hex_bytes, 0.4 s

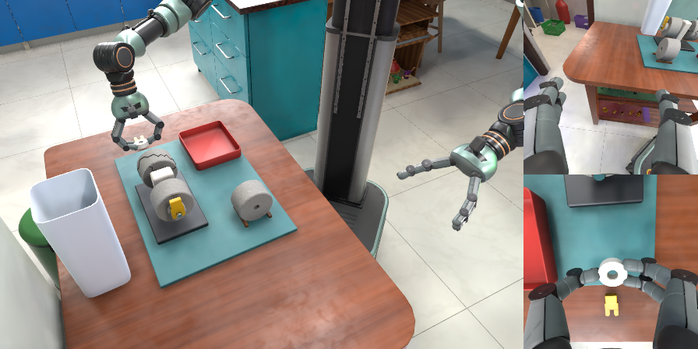R -330 677 824, 13 96 -24, -89 0 -45, 26, tips 0 -22 129, 12 22 130, -12 21 130. L 329 612 567, -79 44 -43, -50 -4 86, 126, tips 0 75 145, 12 -74 147, -12 -74 147. Base. Camera 731, -2 69 72, 100 3 0

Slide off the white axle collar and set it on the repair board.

77180391E8034FF7F9E96800800800800800800800800800800800800800800800000800800800800800800800800800800800800
